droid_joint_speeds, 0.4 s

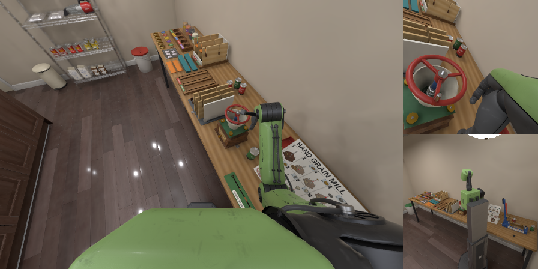R joints 16 14 115 -97 23, 525 -254 262, 0 1 -100, 92 -39 0, 31, tips 15 15 124, 15 78 125, 6 44 74, -10 40 66. Torso joints 922. Base. Head 0 58. Camera 119 0 803, 53 0 -85, 0 -100 0

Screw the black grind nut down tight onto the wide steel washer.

[0.00, 0.00, 0.01, -0.01, 0.00, 0.67, -0.002, -0.019, 0.002, -0.004, 0.019, 0.001, 0.000, -0.002, 0.003, 0.000, 0.000, 0.003, 0.000, 0.000, 0.000, 0.000, 0.00, 0.00]
